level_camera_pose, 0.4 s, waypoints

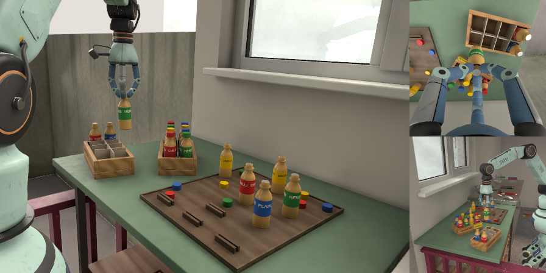R -243 130 951, 1 100 -1, -17 1 99, 13, tips 0 -16 146, 11 6 146, -13 6 146. Base. Camera 382, 1 26 97, 100 -6 0
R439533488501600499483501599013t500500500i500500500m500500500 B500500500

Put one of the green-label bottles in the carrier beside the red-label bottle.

R419538497500600500490500600000t500513494i488490492m513491493
